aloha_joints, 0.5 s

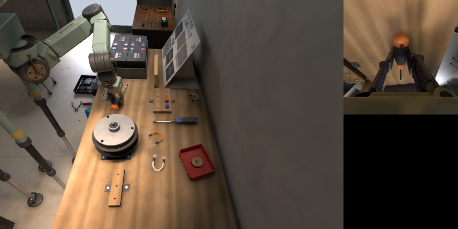R joints -43 108 80 131 75 99 21, 560 -93 29, 8 24 -97, -94 33 0, 32. Torso joints 598. Camera 649 -766 636, 18 66 -73, 98 -19 7
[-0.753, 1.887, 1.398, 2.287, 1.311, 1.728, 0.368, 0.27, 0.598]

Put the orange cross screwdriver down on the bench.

[-0.752, 1.887, 1.398, 2.287, 1.311, 1.728, 0.368, 0.46, 0.598]
